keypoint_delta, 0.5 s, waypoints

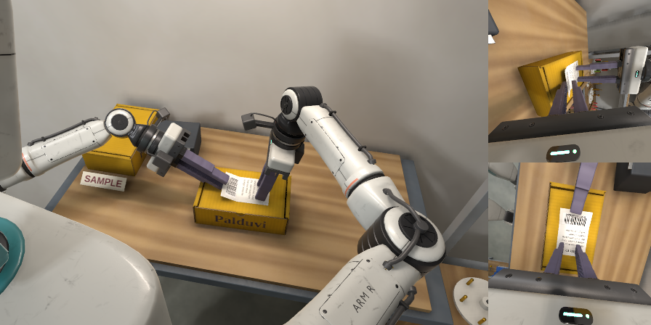R 66 624 536, -20 98 3, 14 -1 99, 29. L -31 615 551, 86 47 -20, 47 -88 -7, 13. Base. Camera 1517, 3 71 71, 100 -4 0

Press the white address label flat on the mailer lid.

R466493505499500496500501504 L444440477519464498481534504 B500500500
